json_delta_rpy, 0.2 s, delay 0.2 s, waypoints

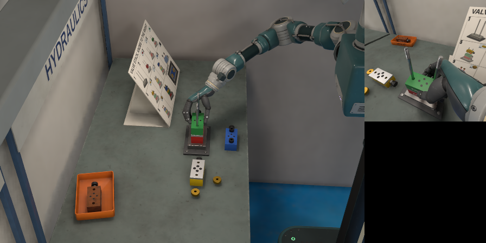R 585 -92 102, -3 57 -82, 100 7 2, 41, tips 15 17 125, 21 74 126, 4 73 126, -13 72 122, -28 71 109. Base. Camera 525 1408 1334, 6 -77 -64, -100 -7 -1

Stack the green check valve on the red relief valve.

{"arm": {"position": {"x": -0.4, "y": 0.2, "z": 1.8}, "grip": 0.49, "thumb": {"thumb_x": -0.3, "thumb_y": -2.9, "thumb_z": 0.0}, "index": {"index_x": 0.4, "index_y": 4.3, "index_z": 0.0}, "middle": {"middle_x": -0.2, "middle_y": 4.2, "middle_z": 0.0}, "ring": {"ring_x": 0.0, "ring_y": 3.3, "ring_z": -0.7}, "little": {"little_x": 0.0, "little_y": 3.4, "little_z": 0.0}}, "base": {"forward": -0.3, "left": 0.0, "turn_left": 0.0}}
